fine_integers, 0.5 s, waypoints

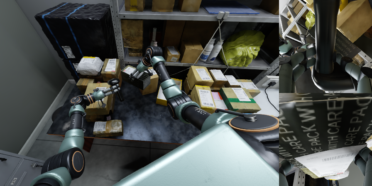R 678 -275 1029, 37 31 -88, -45 88 12, 84, tips 0 -52 145, 12 48 147, -12 50 147. L 621 -111 1037, 17 -98 -6, 74 17 -65, 35, tips 0 27 144, 12 -25 146, -12 -25 146. Camera 125 -35 1571, 57 -28 -78, -44 -90 0
67755,-27492,102929,-5907,26075,3114,8360,0,-5182,14535,1152,4792,14678,-1152,4983,14651,62123,-11054,103707,6381,17855,-15545,3454,0,2664,14449,1152,-2489,14557,-1152,-2513,14582

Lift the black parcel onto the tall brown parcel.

67706,-27562,103008,-5953,26041,3092,6901,0,-3448,14443,1151,3429,14651,-1151,3571,14618,62075,-11081,103750,6387,17842,-15546,1954,0,1059,13972,1151,-1283,14267,-1151,-1404,14289
